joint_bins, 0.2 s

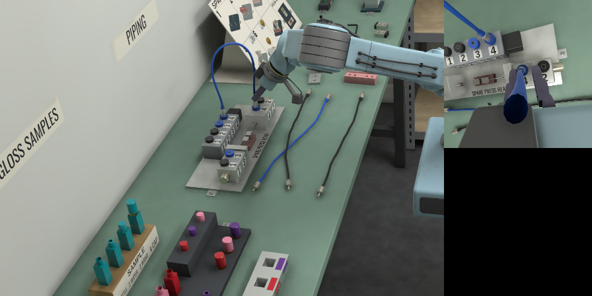R joints 141 -62 108 116 98 65 -108, 633 -57 897, 63 0 -77, -2 -100 -2, 21. Torso joints 491. Base. Camera -4 1584 1901, 35 -76 -55, -93 -33 -15

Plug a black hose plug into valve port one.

126 131 125 130 122 127 127 76 128 128 128 128
